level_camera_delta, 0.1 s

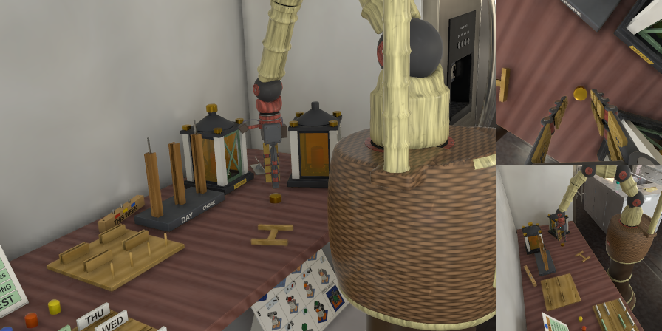R 35 622 1755, 1 100 -1, -10 1 99, 51. Base. Camera 697, -2 31 95, 100 7 0

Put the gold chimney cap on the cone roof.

R500510501501500501500 B500500500
